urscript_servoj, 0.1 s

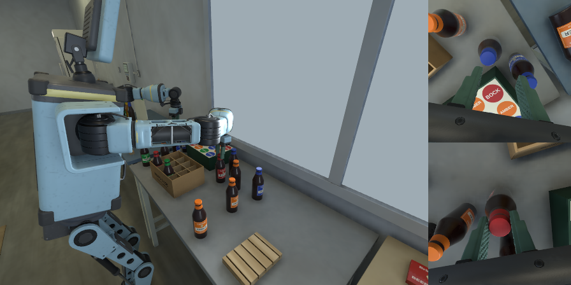R joints 97 19 -94 65 90 -86 46, 559 -134 925, -10 -1 -99, -1 100 -1, 28. L joints 100 44 -87 85 85 -94 -8, 529 298 995, -6 7 -100, 76 65 1, 47. Torso joints 487. Base. Camera -25 -883 1444, 54 73 -42, 80 -60 -3
servoj([1.6888, 0.3289, -1.6375, 1.1329, 1.5644, -1.4935, 0.8019]) # right
rq_move(189) # right
servoj([1.7416, 0.7681, -1.5180, 1.4850, 1.4913, -1.6474, -0.1476]) # left
rq_move(146) # left
set_torso([0.487])
set_base([0.000, 0.000, 0.0000])

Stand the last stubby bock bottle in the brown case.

servoj([1.7268, 0.3443, -1.6139, 1.1694, 1.5805, -1.5396, 0.8214]) # right
rq_move(252) # right
servoj([1.7411, 0.7696, -1.5181, 1.4876, 1.4912, -1.6470, -0.1466]) # left
set_base([0.000, 0.000, -0.0001])
